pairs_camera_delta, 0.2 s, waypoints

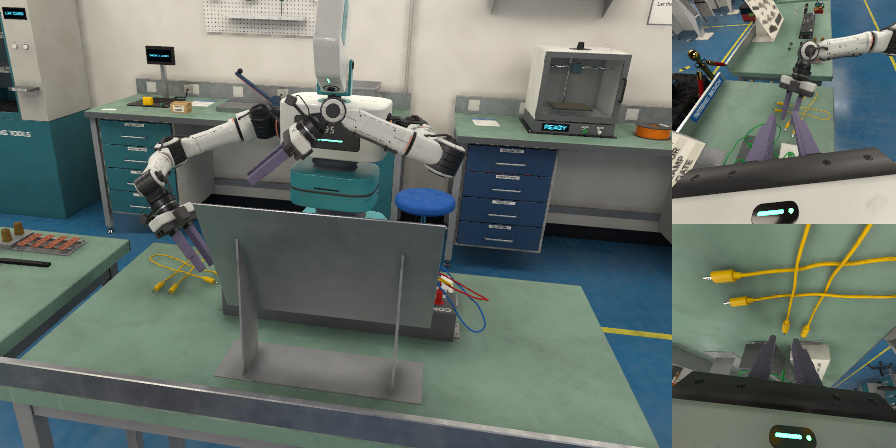R -346 105 1442, 57 82 1, 47 -33 82, 30. L -207 -119 1361, -78 61 16, -12 -40 91, 30. Base. Camera 725, 3 -92 -39

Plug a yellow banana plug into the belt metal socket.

R: position x=-2 y=+17 z=+8 | L: position x=+0 y=+0 z=+0 | base forward=+0 left=+0 turn_left=+0.0
